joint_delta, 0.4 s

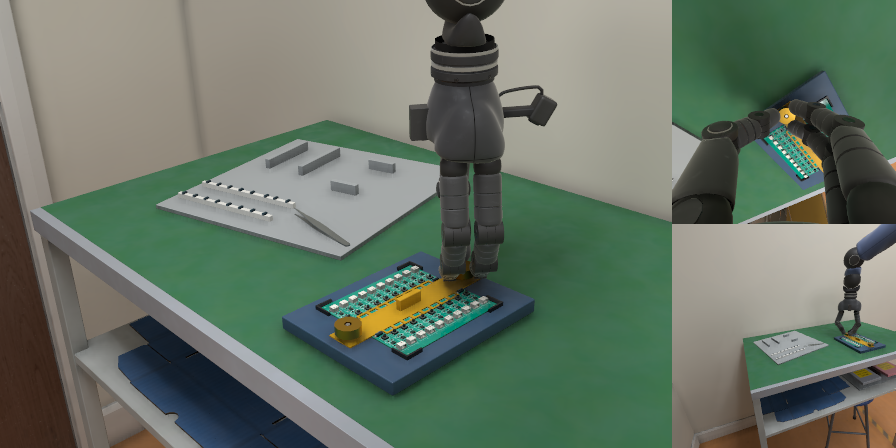R joints 106 30 -132 91 -56 13 -93, 838 -249 825, 0 0 -100, -47 -88 0, 10, tips 0 -16 176, 15 15 178, -15 16 179. Torso joints 687. Camera 390 -819 1189, 43 80 -41, 87 -50 -5

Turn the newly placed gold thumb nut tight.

R466519557487455477783490t500505499i500496499m500494498
